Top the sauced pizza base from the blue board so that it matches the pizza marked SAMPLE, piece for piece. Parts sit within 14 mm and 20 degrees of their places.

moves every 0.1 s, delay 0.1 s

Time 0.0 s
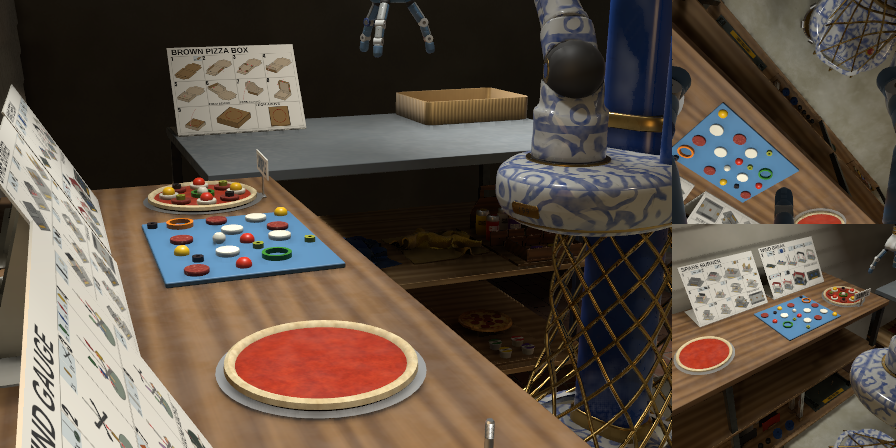C515 R528522689499600500561500421142t500418647i571541647m429541647e604472713

hold
B502501498
B508502493
B516505487
B524507482
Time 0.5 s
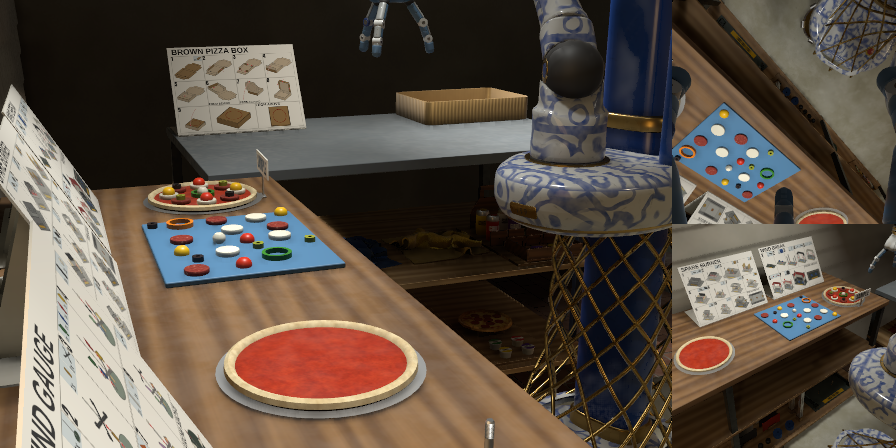C515 R527522689499600500560500420142t500418647i571541647m429541647e604472712

B531509476
B536510471
B541512466
B545513463
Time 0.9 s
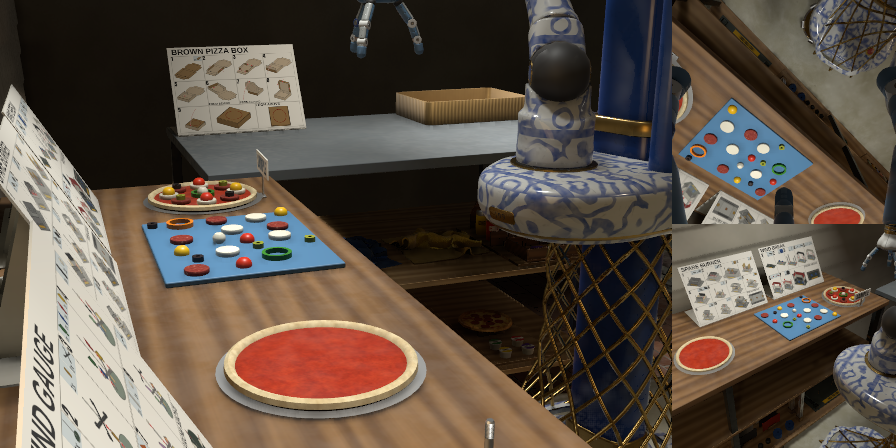C515 R520522684499600500554500416142t500418647i571541647m429541647e599472702

B548513462
B549513461
B549513461
B546513463
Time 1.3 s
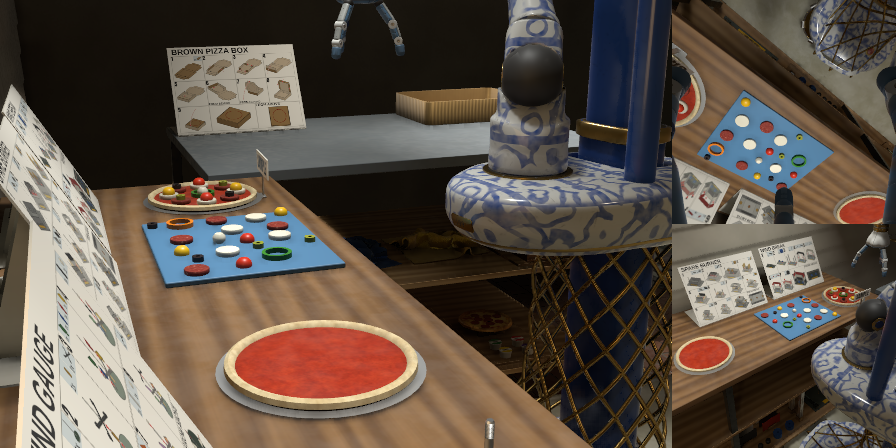C515 R508522678499600500542500409142t500418647i571541647m429541647e589472684

B543513466
B539511469
B534509473
B528508478
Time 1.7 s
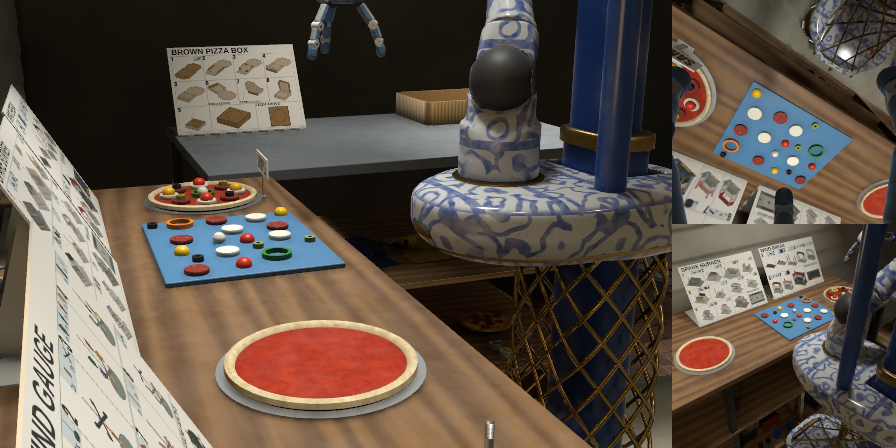C515 R500522675499600500534500406142t500418647i571541647m429541647e582472675

B520506484
B511504491
hold
hold
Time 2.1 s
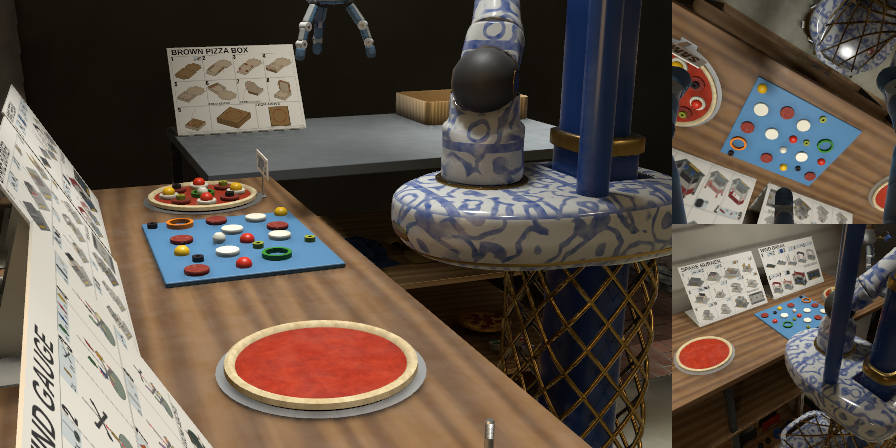C515 R497522674499600500530500405142t500418647i571541647m429541647e577472669

hold
hold
hold
hold
hold
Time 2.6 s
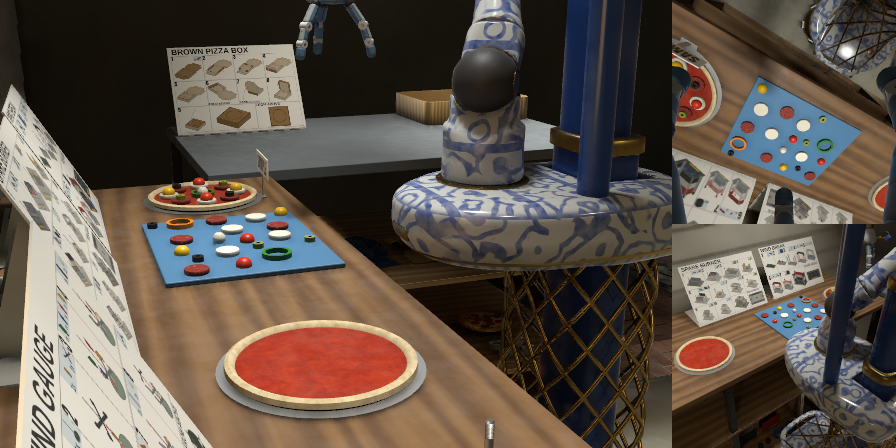C515 R497522674499600500530500405142t500418647i571541647m429541647e577472669

hold
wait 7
R496506494t500504500i497498500m503498500
R492514486500501499500t500509500i492495500m508495500
R488522478500503499500t500512500i490494500m510494500
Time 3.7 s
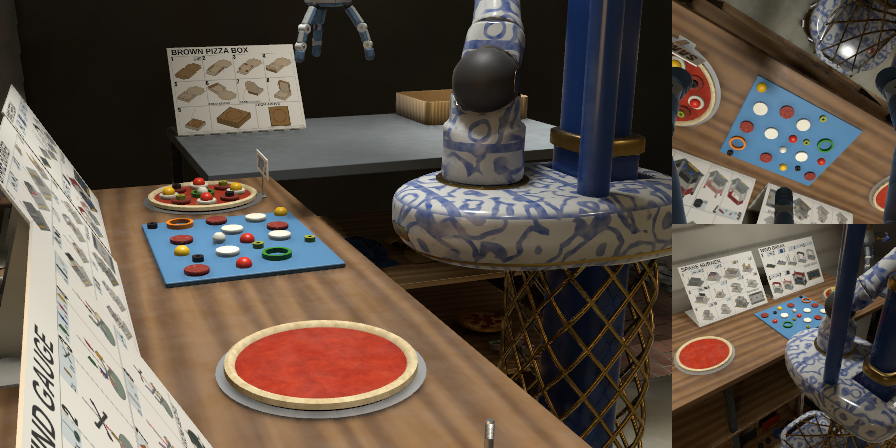C515 R496524672500600500530500405142t500421647i569540647m431540647e577472669

R485527473500505500500t500510500i491495500m509495500
R482533467500506501500t500507500i491495500m509495500
R479537463500508501500t500506500i491495500m509495500
R478539461500510501500t500505500i491495500m509495500
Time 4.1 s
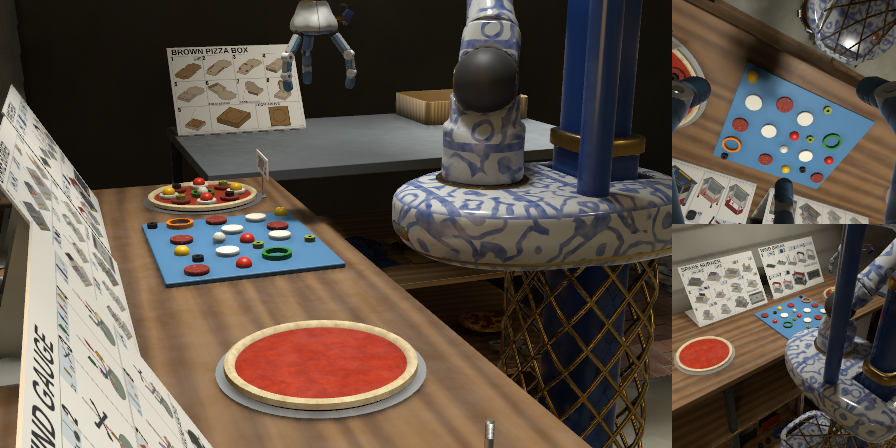C515 R488537659500600500522500402116t500433647i557533647m443533647e570470669

R478539461500510501500t500506500i491495500m509495500
R478539460499511501500t500507500i491495500m509495500e461499495
R478538461499512501500t500508500i491495500m509495500e458501494
R478539461500512501500t500508500i490494499m510494499e456502491
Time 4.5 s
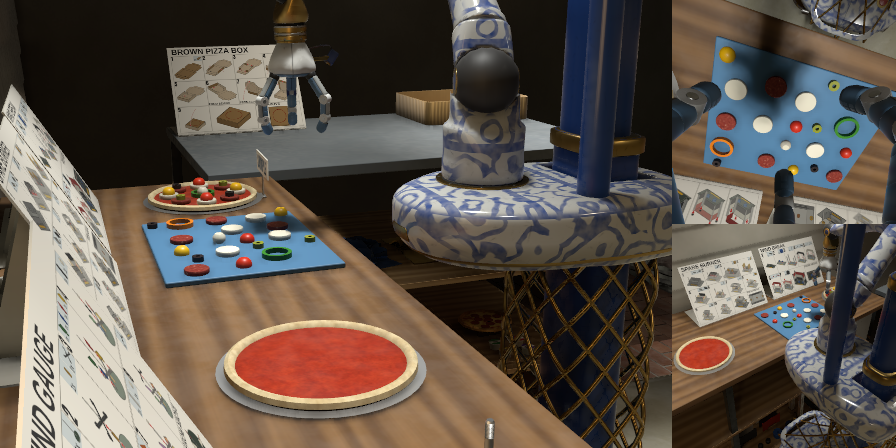C515 R478555641501600500506500400094t500441647i546527647m454527647e554468666

R478537460500513501500t500508499i490494495m510494495
R476528457500514501500t500508500i490494492m510494492
R473518454500515502500t500508500i496498496m504497496
R472511450500516502500t500511495i497499496m503499496
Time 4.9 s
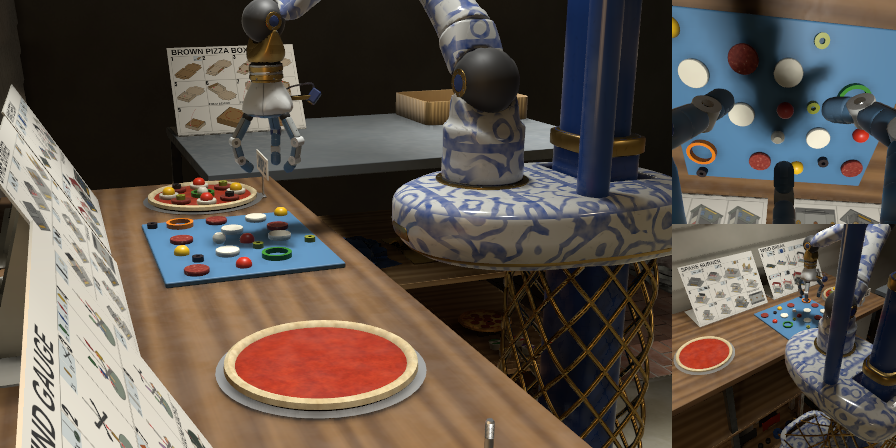C515 R468569623501600501485501401068t500451647i533519641m467519641e532470660

R471508449500516501500t500509494i500500499m500500499
R471509449499515501500t500506499i491495495m509495495
R471512449499513501500t500500499i500500499m500500499
R472517450500512501500t500503497i500499500m501500500
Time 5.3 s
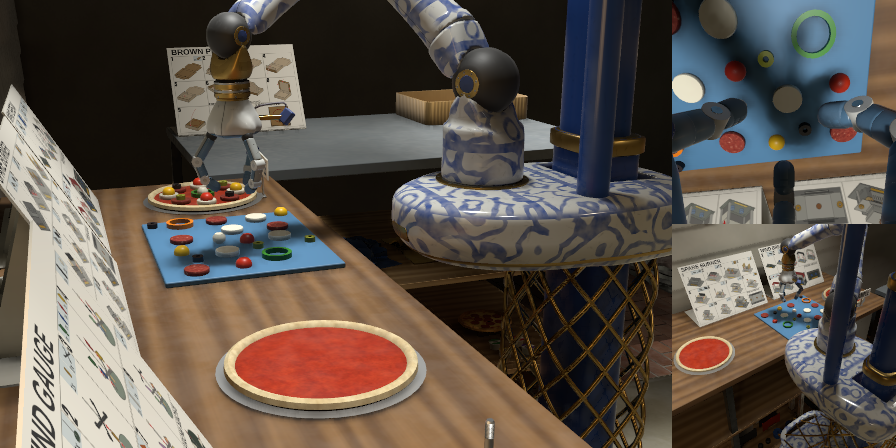C515 R455574601501600500463500407055t500461643i529517638m471517638e513474648

R473522453500510501500t500508496i495497499m505497499
R478526461500506502500t500501497i502501500m498501500
R484527472500503502500t500499498
R490524483t500497499
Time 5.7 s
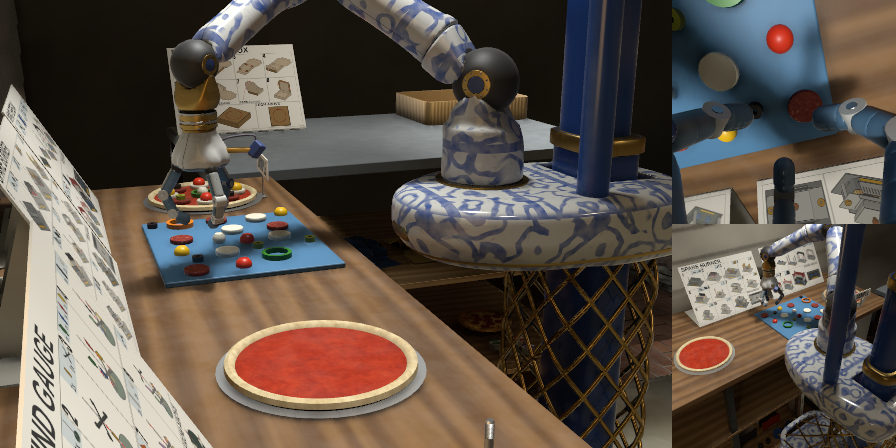C515 R444584582501600501451501413051t500465639i529516638m472516638e496484635

R495518492
R499510498
hold
hold
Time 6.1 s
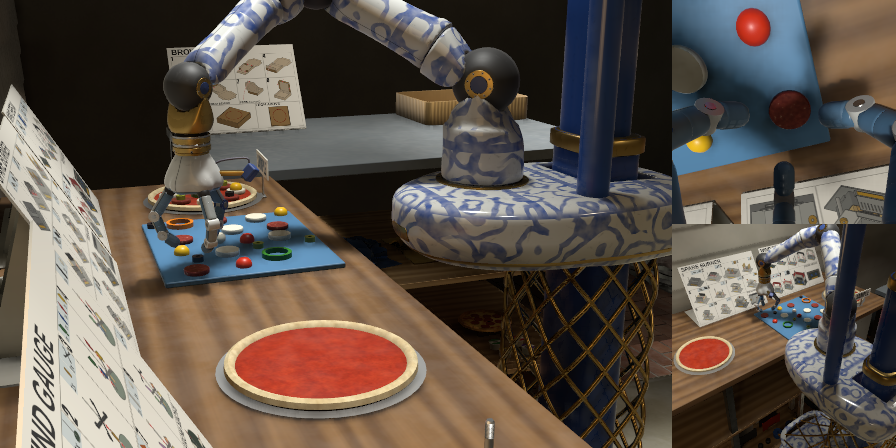C515 R443591579500600500451500413057t500463638i532518638m468518638e491489631

hold
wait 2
R499499500
hold
hold
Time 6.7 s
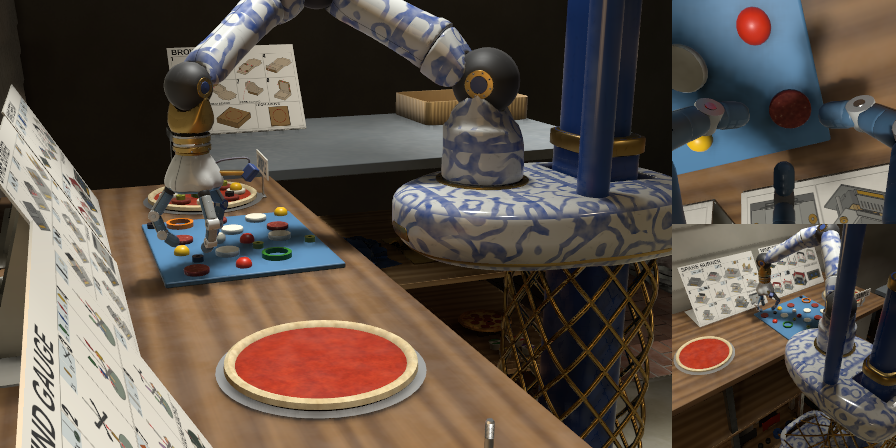C515 R442591579500600500451500413057t500463638i532518638m468518638e492489631

hold
R499510498
R499519496e491518502
R499518496e491520505
R500515499e494514504
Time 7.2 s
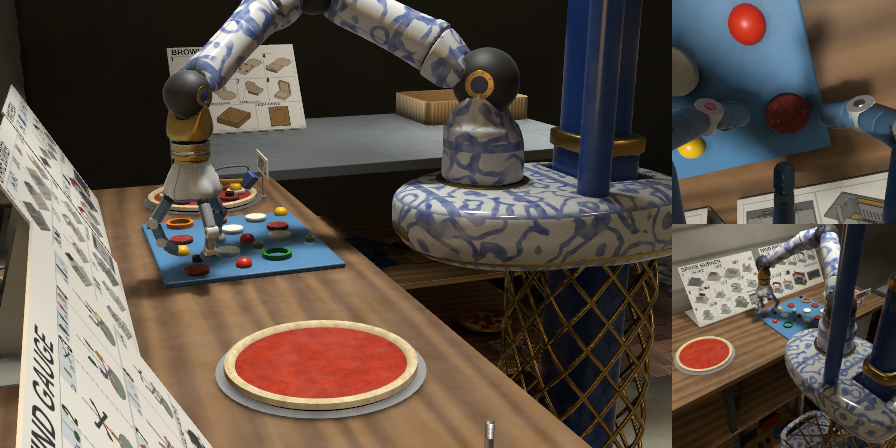C515 R442595578500600500451500413057t500463638i532518638m468518638e490493631

R501514499
R500513500
R500511500
R500508501
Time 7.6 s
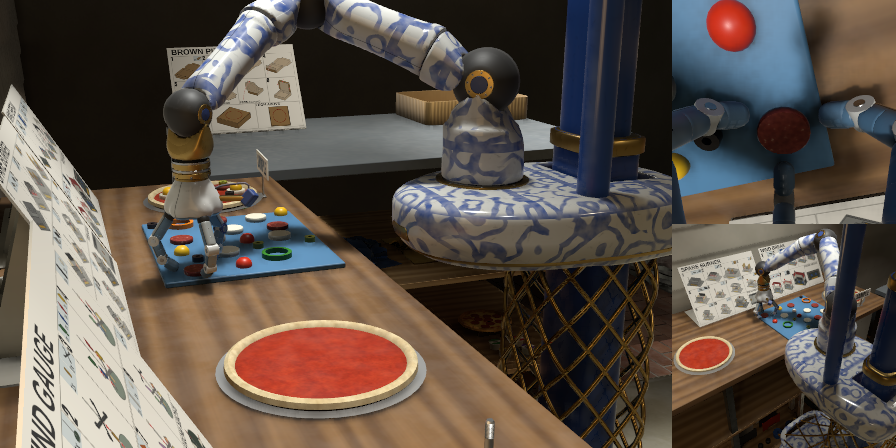C515 R442601577500600500451500413057t500463638i532518638m468518638e487498632

hold
R500507500
Ri500500502m499500501
hold
R500506501m499500502
R500501501t500499502m499501502
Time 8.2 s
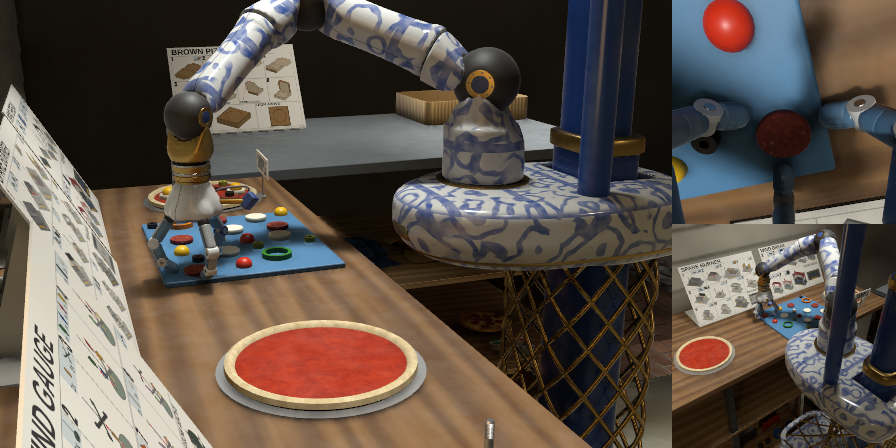C515 R442602577500600500451500413057t500463637i532518637m468518637e487499631

R500497501i501501503
R500497501
Rt500502498i498499497m502499497
R500500500t500503498i497499499m503498499
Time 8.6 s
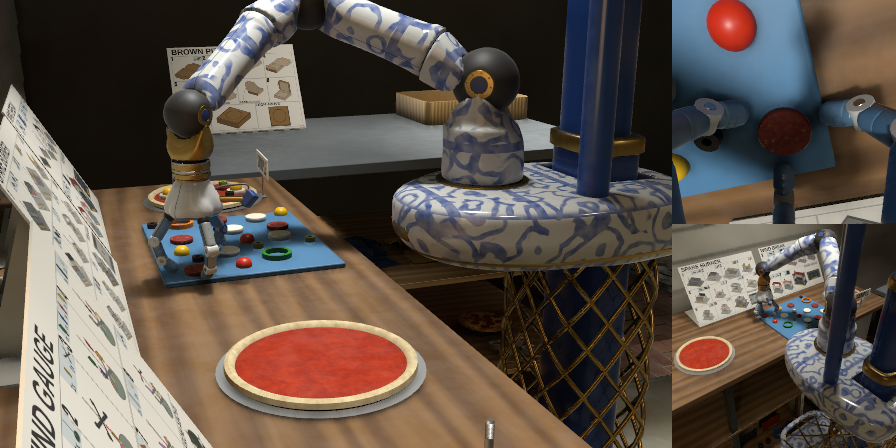C515 R442601578500600500451500413059t500462639i533519640m467519639e487498632

R500502500t500506497i494497498m506497498
R500503500t500503496i498499496m502499496
R500502500t500501500i499499499m502499499
R500501500t500501501i497498498m503498498
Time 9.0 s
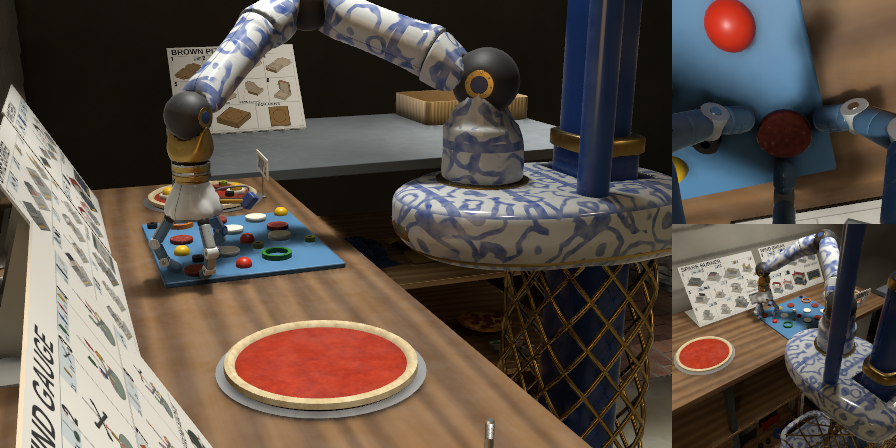C515 R442602578500600500451500413048t500468635i528516636m472516635e487498632

Rt500499499i501500498m499500498
Rt500505496i496497496m504498497
Rt500510497i493496498m507496498
Rt500510498i492495499m509495499
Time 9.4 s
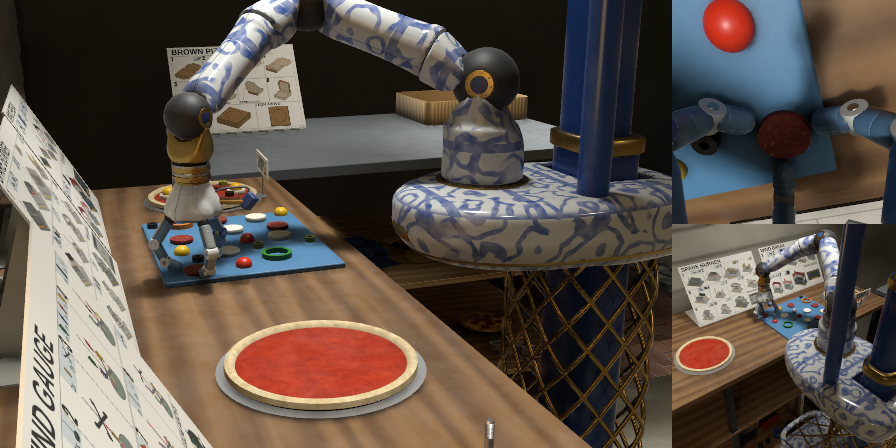C515 R442602578500600500451500413044t500470634i526515633m474515633e487499632

Ri493496500
Ri498499499m501499499
Rt500506497i495498496m504498496
R500499500i495497496m505497496
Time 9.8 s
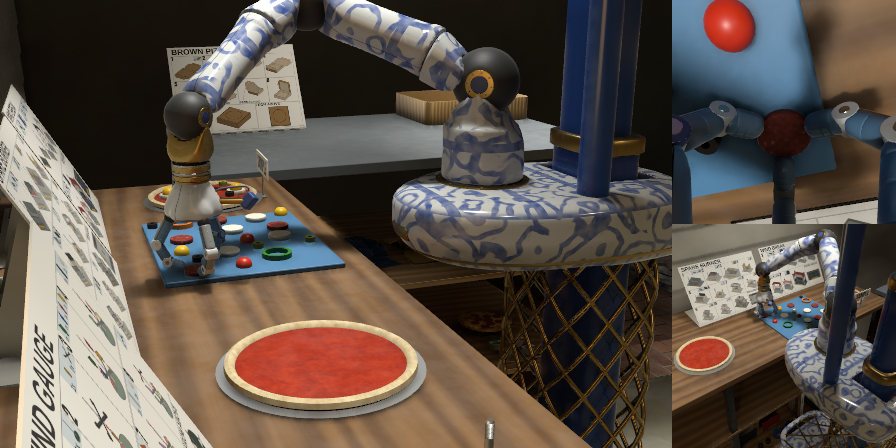C515 R442602578500600500451500413035t500475634i522513634m478513634e487499632

R500495500
R500487500t500505497i494496496m507496496
R501478500t500506497i493496496
R501479500i492495496m508495496
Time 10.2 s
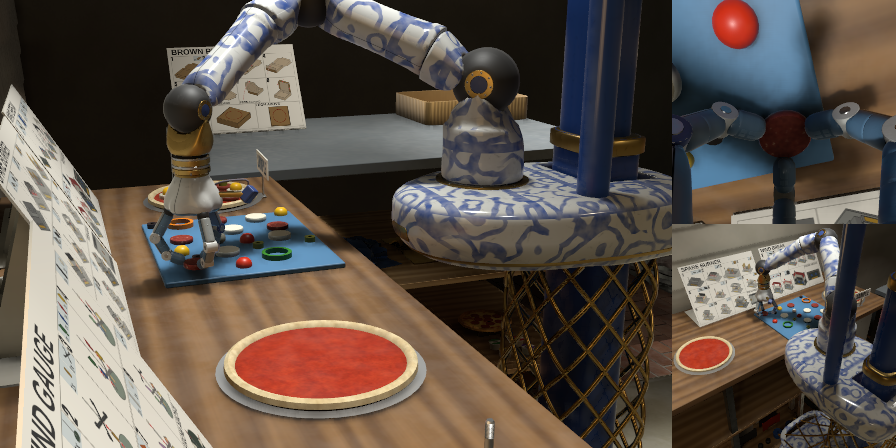C515 R442598578500600500451500413034t500476633i522513633m478513633e488497632

R500490500
hold
hold
hold
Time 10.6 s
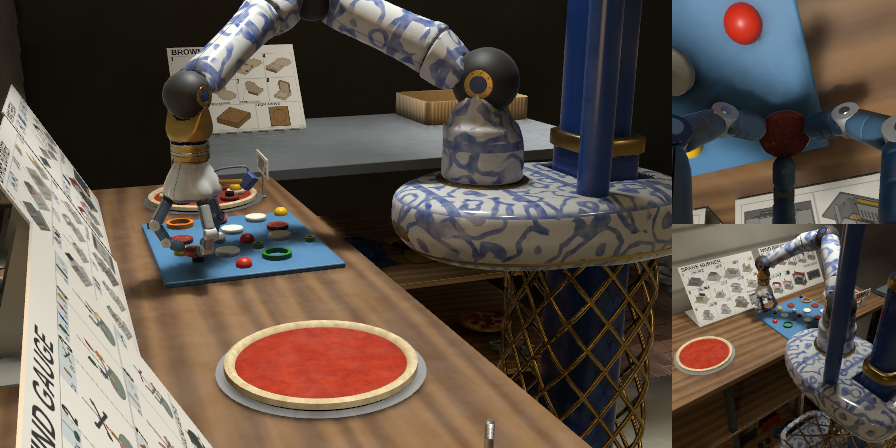C515 R442594578500600500451500413033t500477633i522512633m478513632e489494633

R504493496
R509486489500499500500
R517484480500495500500
R525485472500490499500
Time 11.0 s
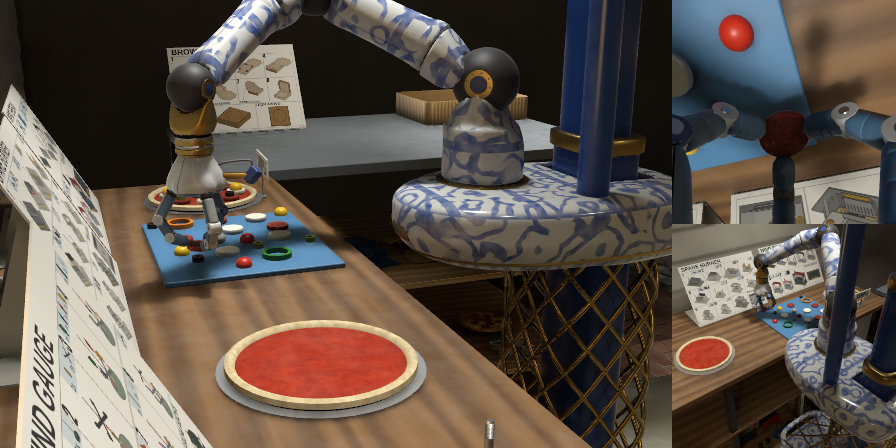C515 R445590574499600500452500412033t500477633i521512633m478512632e490492632

R531488463500485499500
R535491458500480500500
R538493456500477500500
R539495456500475499500
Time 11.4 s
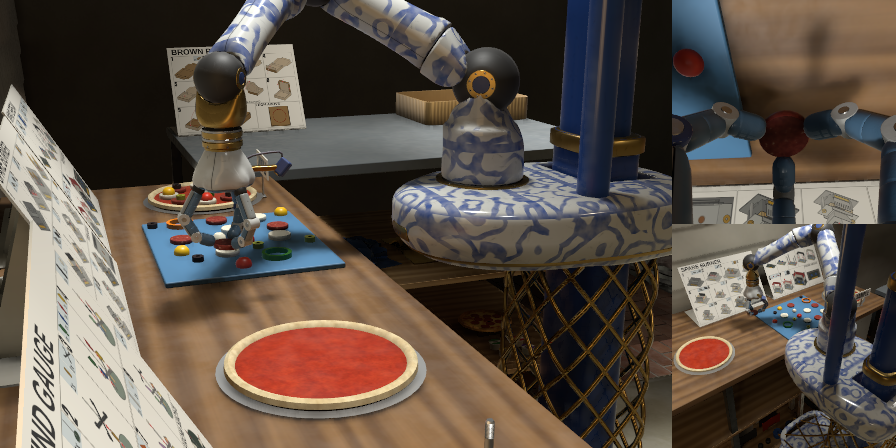C515 R461585555499600500481500402033t500477633i521512633m478512632e491488622

R538497457500474499500
R537499457499473499500
R538500456499473499500
R536501457500475500500
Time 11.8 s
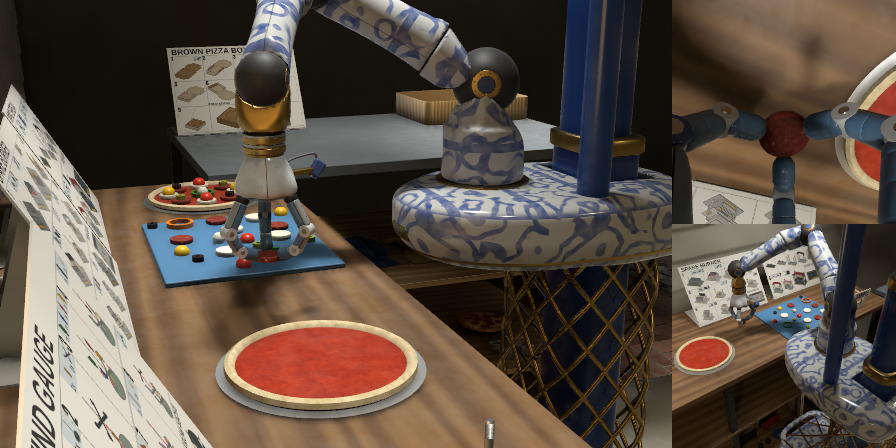C515 R476584538500600500517500401032t500477633i521512633m478512632e489489613

R529501466500481500500t500506497i492497496m508497496
R522502475499488499500
R519502479499490499500e488528489
R518502479500490500500e475565495
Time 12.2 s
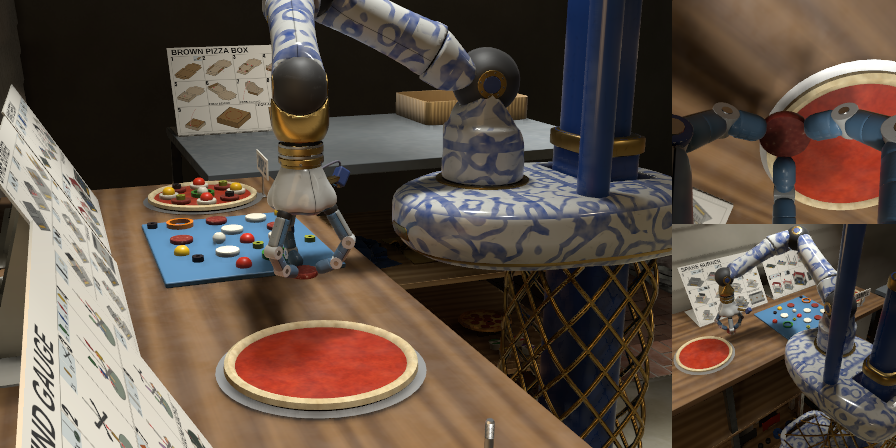C515 R488585523500600500542500409032t500477633i521513633m479513632e488492600

R511501486500493500500e478569497
R503500495e490538500
Re497512501
hold
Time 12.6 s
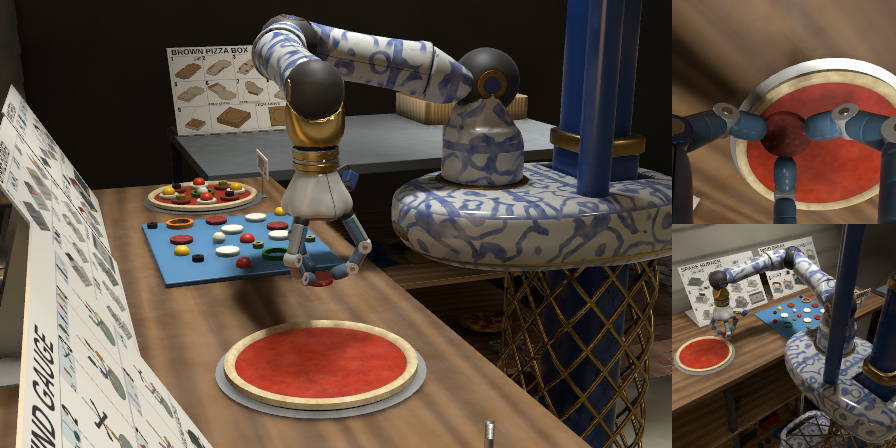C515 R492585518500600500550500413032t500477633i521513633m479513632e480514598

hold
hold
R501501500e498510501
R501501499e498511500
R500500499e499505501
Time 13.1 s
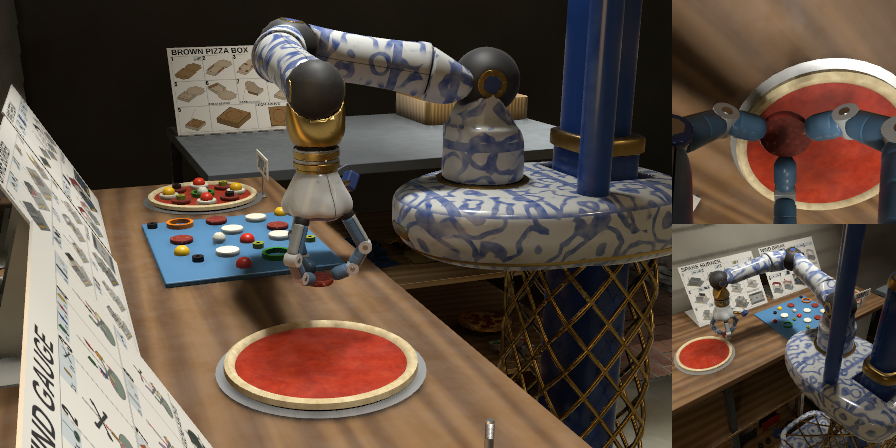C515 R492585519500600500550500413032t500477633i521513633m479513632e480517598

hold
hold
R495499508500501501500t500503498i496498498m504498498e501489508
R489498518499502501500t500501500i500499500m500499500e501481520
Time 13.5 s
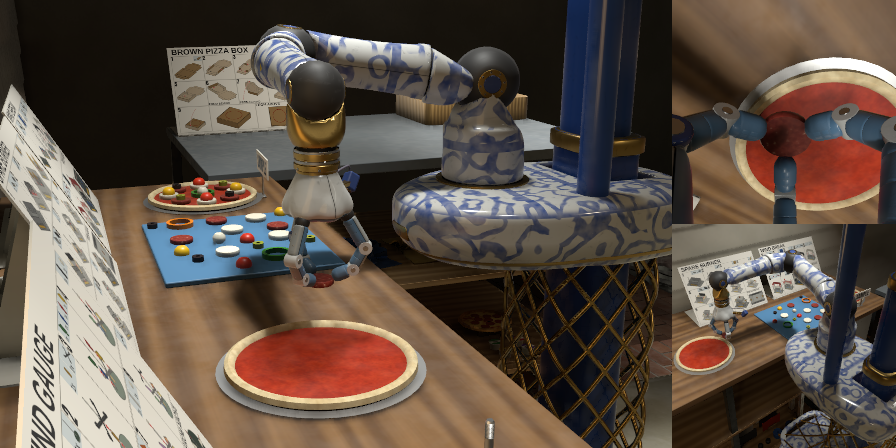C515 R492585518500600500550500413032t500477633i521513633m479513632e479518598

R483497528499503500500t500499500i501500500m499500500e504471527
R477498536500506500500t500498500i502501500m498501500e507466534
R472498543500509499500t500497500i502502500m497502500e507476540
R469498549500511499500t500493500i505503500m495503500e506490546
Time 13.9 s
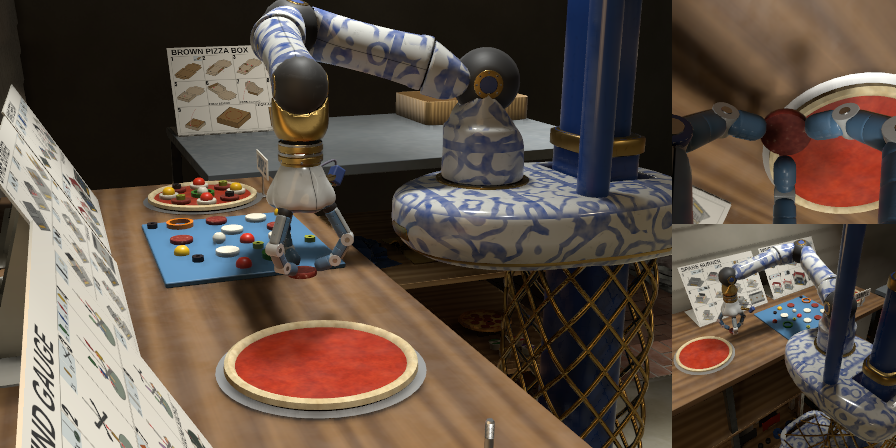C515 R485585530499600499545500410034t500476633i522513633m478513633e481507610

R468499551500512500500t500492501i506503501m494503502
R468500551501513500500m496502501
R468499550501514500500
R468499550501515500500m499500500e515490535
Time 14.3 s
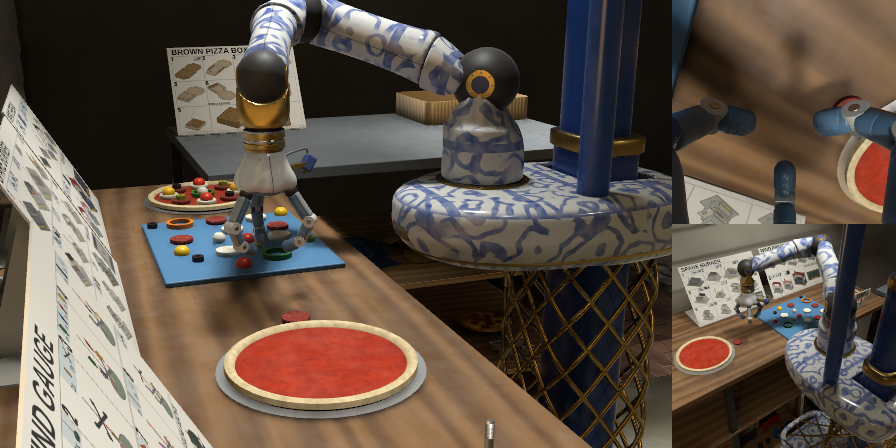C515 R471584552500600499527499404048t500468634i527516634m472517634e485503630

R468500550500516500500e517487531
R468500550500516500500
R468500550501515500500
R468501550501514500500
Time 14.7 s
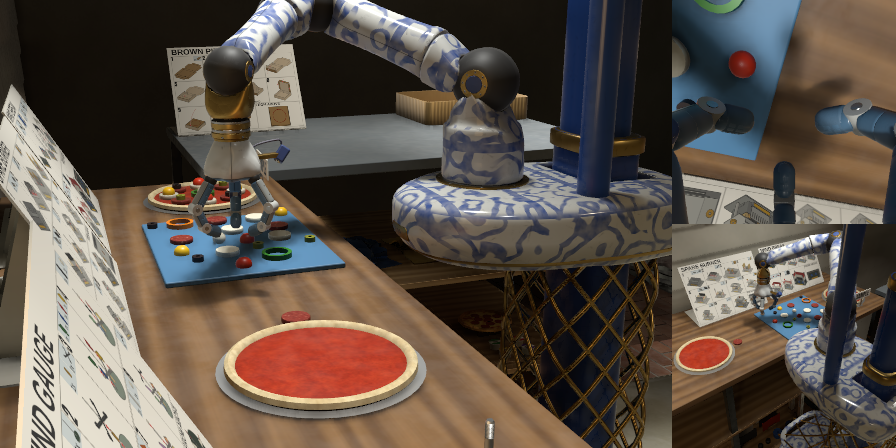C515 R457584574500600499504499400049t500468634i528517634m472517634e492500645

R468503550501514500500
R468504550501513501500
R468504549500512501500
R469505548500511501500
